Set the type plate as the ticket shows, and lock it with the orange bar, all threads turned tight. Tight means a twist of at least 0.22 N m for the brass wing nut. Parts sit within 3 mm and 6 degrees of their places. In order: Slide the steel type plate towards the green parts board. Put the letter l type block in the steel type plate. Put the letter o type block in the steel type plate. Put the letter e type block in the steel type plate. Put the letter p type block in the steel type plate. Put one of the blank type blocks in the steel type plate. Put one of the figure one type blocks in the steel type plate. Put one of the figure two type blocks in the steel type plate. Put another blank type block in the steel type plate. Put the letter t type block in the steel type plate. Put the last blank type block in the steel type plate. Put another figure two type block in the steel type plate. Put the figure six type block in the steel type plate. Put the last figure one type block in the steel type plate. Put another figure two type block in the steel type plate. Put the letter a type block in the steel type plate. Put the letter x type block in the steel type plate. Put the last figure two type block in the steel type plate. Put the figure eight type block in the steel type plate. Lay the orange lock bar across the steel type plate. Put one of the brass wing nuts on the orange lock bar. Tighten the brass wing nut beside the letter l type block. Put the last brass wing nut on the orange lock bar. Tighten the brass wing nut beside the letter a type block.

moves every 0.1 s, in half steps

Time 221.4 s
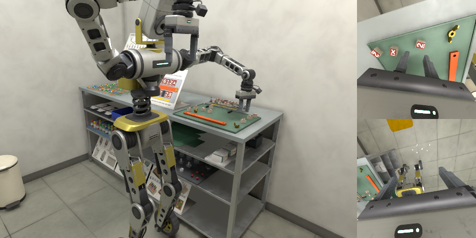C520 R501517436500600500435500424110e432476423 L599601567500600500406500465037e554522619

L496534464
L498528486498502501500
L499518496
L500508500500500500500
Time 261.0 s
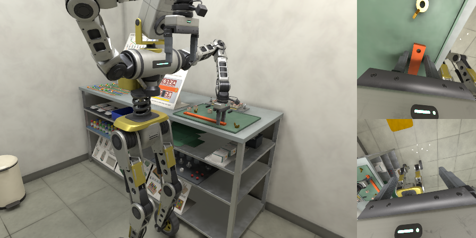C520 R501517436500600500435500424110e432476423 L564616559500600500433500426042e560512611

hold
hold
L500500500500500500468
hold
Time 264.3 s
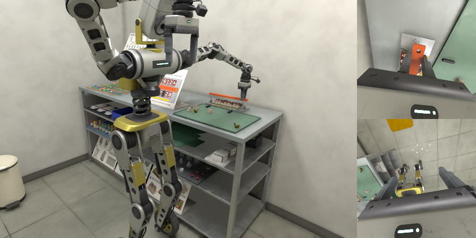C520 R501517436500600500435500424110e432476423 L617601637500600500436500423026e553517619

L501518504
L501512502
hold
L500502500
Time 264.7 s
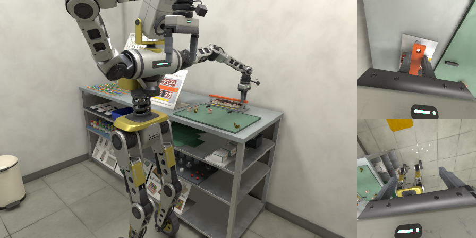C520 R501517436500600500435500424110e432476423 L617604637500600500436500423026e554520619

hold
hold
hold
L502502499504500505500
L502504499506500508500
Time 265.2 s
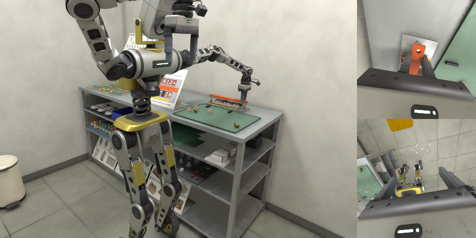C520 R501517436500600500435500424110e432476423 L618604637499600501436500423026e554520618

L502506499
L500506500
L498506501501498502500
L498506501
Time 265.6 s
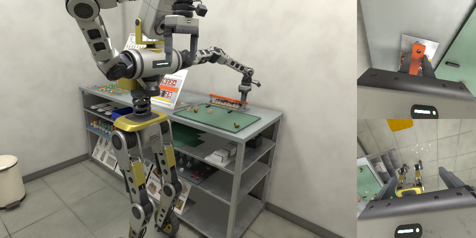C520 R501517436500600500435500424110e432476423 L618606637497600503436500423026e555523618

L497506503
L497504503
L497506500
L499504498
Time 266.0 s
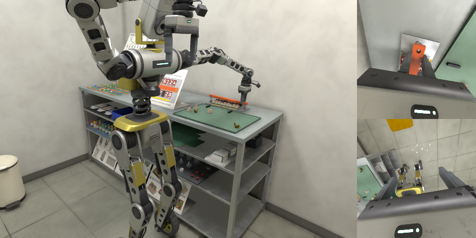C520 R501517436500600500435500424110e432476423 L617607637497600503436500423026e555523618

hold
L500500500
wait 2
L501500502501502502500
hold
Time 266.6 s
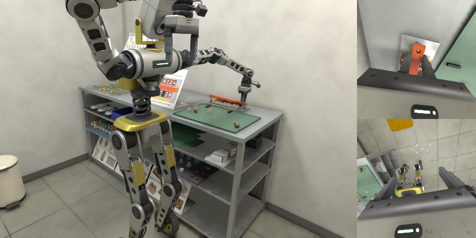C520 R501517436500600500435500424110e432476423 L617607637497600503436500423026e555524618

hold
L500500500499500498500
L500502500497500497500
L500506500
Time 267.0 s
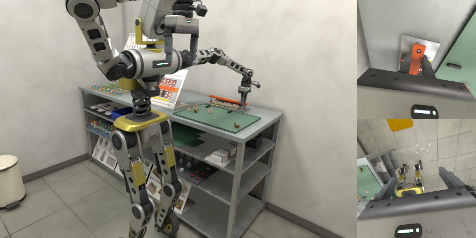C520 R501517436500600500435500424110e432476423 L618608637498600502436500423027e555524618

L500512500499500498500
L500516500497500497500
L500518500
L502518499
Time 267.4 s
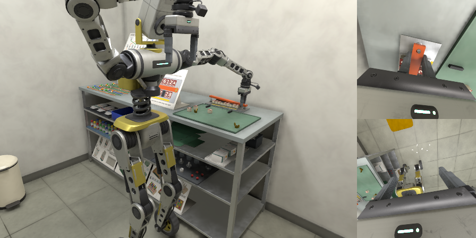C520 R501517436500600500435500424110e432476423 L617610638498600502436500423027e556525617

L502516499
L502510499497500497500
L503504500
hold
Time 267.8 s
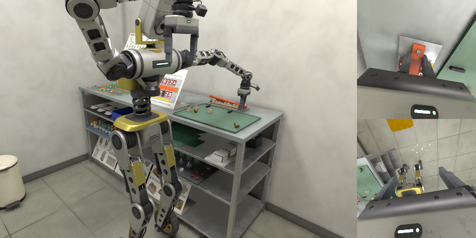C520 R501517436500600500435500424110e432476423 L617612637498600502436500423027e556526617

hold
L503506500497500497510
hold
hold
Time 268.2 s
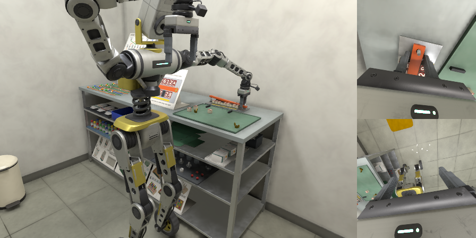C520 R501517436500600500435500424110e432476423 L617613637499600501436500423037e556527617

hold
L500494500
L500478500
L497458500500502500500
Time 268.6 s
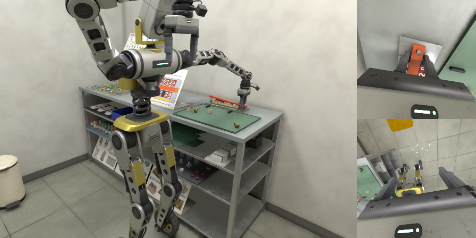C520 R501517436500600500435500424110e432476423 L617611638499600501436500423036e556525617

L485438494500506500497
L467428489500514500500
L436442480500524500500
L408466470498530501500e438404513
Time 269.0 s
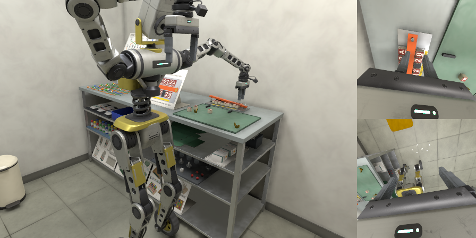C520 R501517436500600500435500424110e432476423 L613599636500600501430501428033e549508620

L391484466498534501500
L385494466498540501500
L384500464498544501500
L384502464498544501500
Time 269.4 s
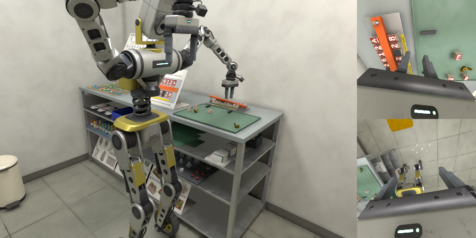C520 R501517436500600500435500424110e432476423 L586596628500600501412501453033e534491621

L384502464498546501500
L384500464498546501500
L384500464498544501500
L385500463498542501500
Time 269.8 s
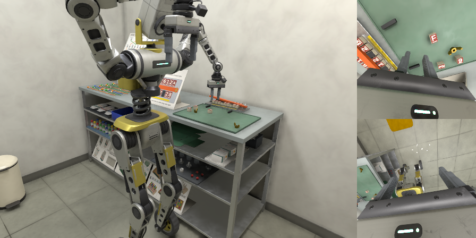C520 R501517436500600500435500424110e432476423 L561596621500600501401501485033e521481619

L385504463498542501500
L390508465498538501500
L414516473501528502500
L445522484501518502500e535494486
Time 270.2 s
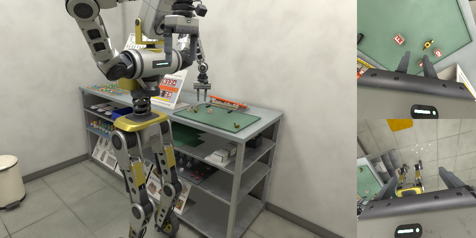C520 R501517436500600500435500424110e432476423 L539598614501600501401501512033e516474614

L458528488500514503500e529510504
L468530490498510501500e502524524
L478536492498506501500e477540541
L491534495500504500500e471542540
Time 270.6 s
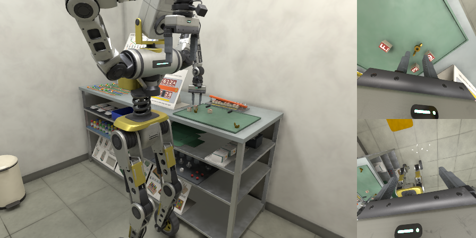C520 R501517436500600500435500424110e432476423 L532604611500600500402500520033e517479618

L497524500e482530525
L500510500e493514514
L500504500
hold
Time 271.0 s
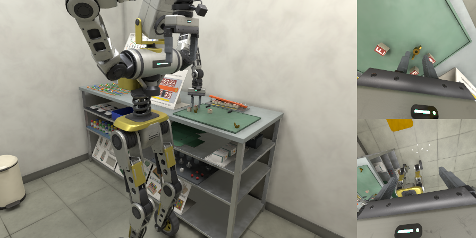C520 R501517436500600500435500424110e432476423 L531608611500600500402500521033e515483622

hold
hold
L502516499
L502532496
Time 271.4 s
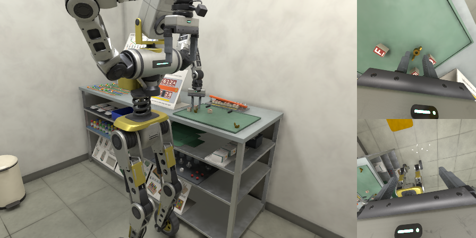C520 R501517436500600500435500424110e432476423 L532610611500600500402500521033e514485623

L500534497
L499528498
L499518498
L500508500500500500476
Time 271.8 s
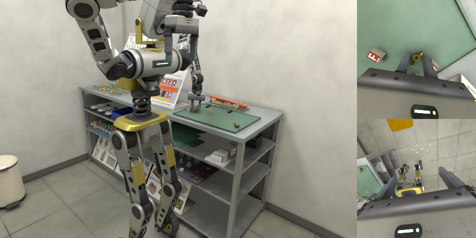C520 R501517436500600500435500424110e432476423 L532615611500600500402500521033e513493628

L500502500
hold
hold
L500498500
L500480500
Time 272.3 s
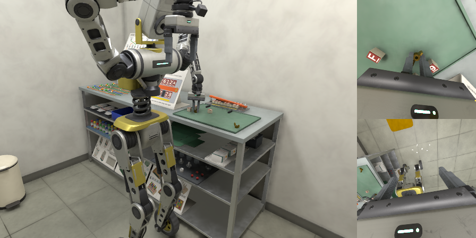C520 R501517436500600500435500424110e432476423 L532615611500600500402500521017e513493628

L501460502
L502446506e515434456
L504442507e516428445
L507442515e508436444
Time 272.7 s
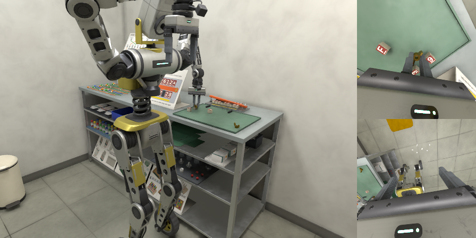C520 R501517436500600500435500424110e432476423 L532605612500600500402500520017e515480619

L515456527e498456460
L519470539e499476477
L520476543e512482480
L523476546e523484478
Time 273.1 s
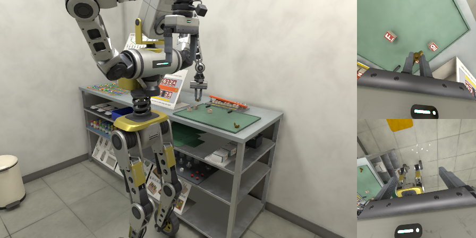C520 R501517436500600500435500424110e432476423 L536597619500600500402500520017e516473612

L537484566e508502501
L549494590e489528530
L555500603e485542544
L553500607
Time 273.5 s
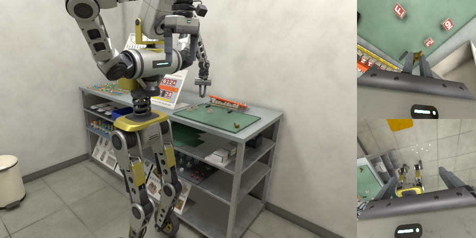C520 R501517436500600500435500424110e432476423 L545595636500600499402500521017e515477617

L553500604
L553500604
L554500606
L554500606
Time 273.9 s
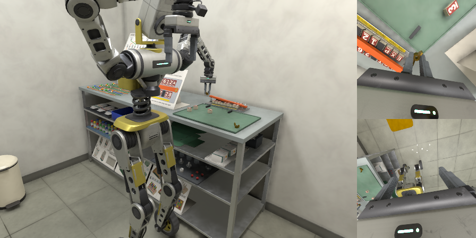C520 R501517436500600500435500424110e432476423 L557595659500600499402500521017e517490626

L548502595
L541504580
L530508561
L520510543
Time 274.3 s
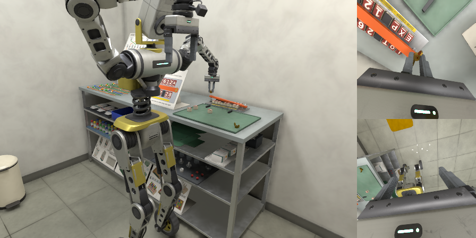C520 R501517436500600500435500424110e432476423 L566596676500600499402500521017e524504630

L511510525
L505510512
L501508502
L500504500
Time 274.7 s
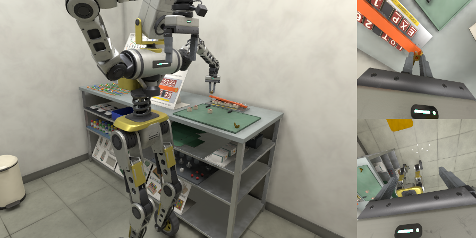C520 R501517436500600500435500424110e432476423 L567598679500600500402500521017e527508631

hold
hold
hold
L505500506500488500500
L509500511500472500500
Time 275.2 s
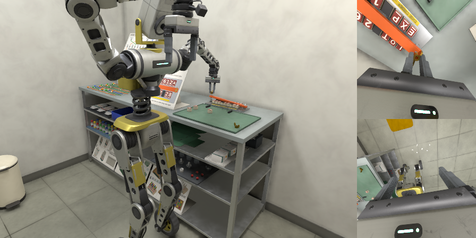C520 R501517436500600500435500424110e432476423 L568598680500600500402500517017e527508631

L513502515500454500500
L517500520500442500500
L518502521500430500500
L518506521502424499500
